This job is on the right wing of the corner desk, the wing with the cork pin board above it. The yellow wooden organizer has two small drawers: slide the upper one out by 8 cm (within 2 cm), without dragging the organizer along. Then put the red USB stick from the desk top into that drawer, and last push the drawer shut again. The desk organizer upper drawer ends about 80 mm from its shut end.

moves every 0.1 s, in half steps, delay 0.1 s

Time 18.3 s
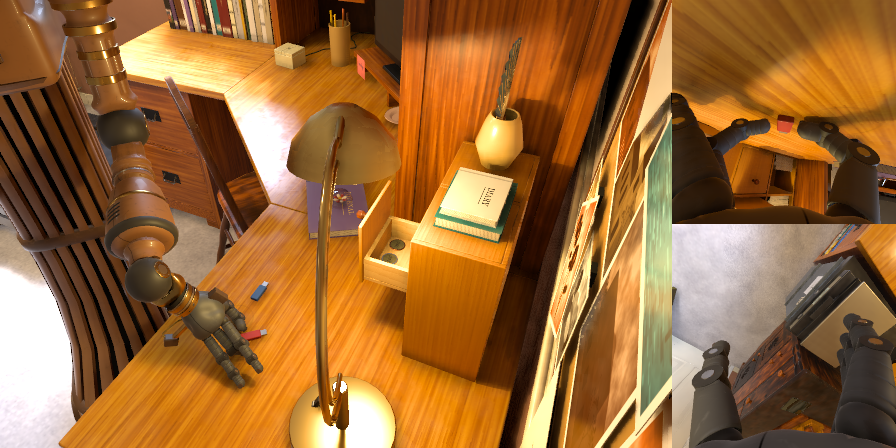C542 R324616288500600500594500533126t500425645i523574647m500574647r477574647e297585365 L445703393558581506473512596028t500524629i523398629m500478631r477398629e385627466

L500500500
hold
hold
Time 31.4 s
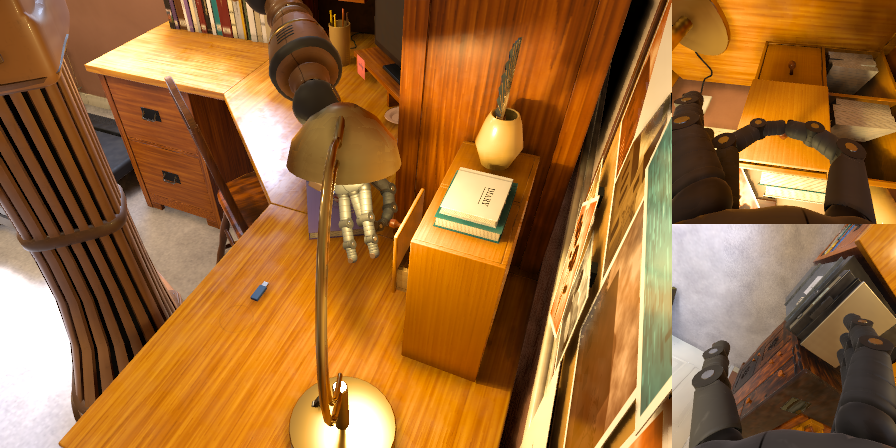C542 R324616288500600500594500533126t500425645i523574647m500574647r477574647e297585365 L515643405547582466549508587000t500510629i523409638m500496630r477409638e461574504

L525498487496502500500
L514500492m500502499
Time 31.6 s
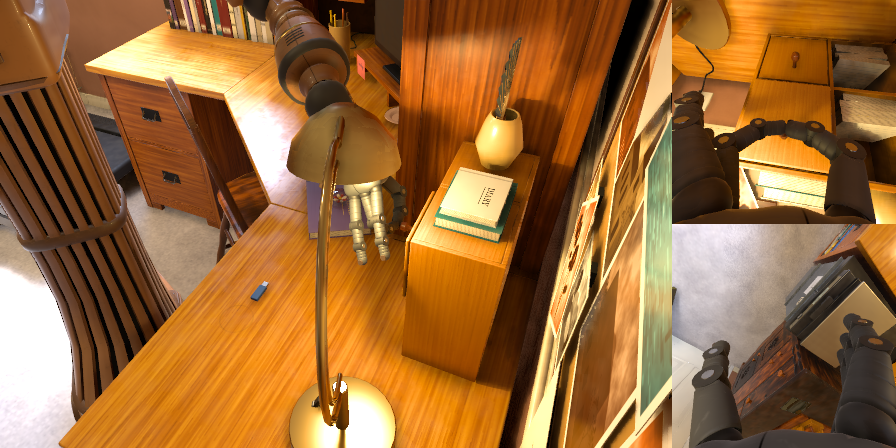C542 R324616288500600500594500533126t500425645i523574647m500574647r477574647e297585365 L518643403546581464550510586000t500510629i523409638m500496630r477409638e460576502

hold
L498500501500500500500
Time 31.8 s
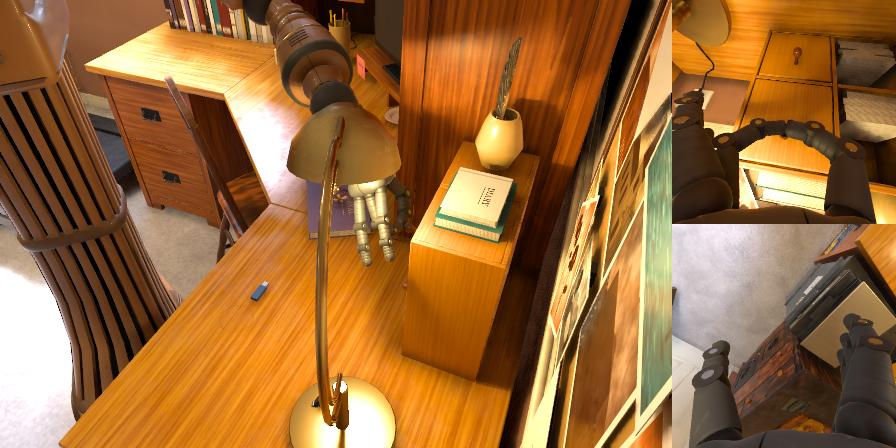C542 R324616288500600500594500533126t500425645i523574647m500574647r477574647e297585365 L519643402546581463550511586000t500510629i523409638m500496630r477409638e460578501

L499498503
hold
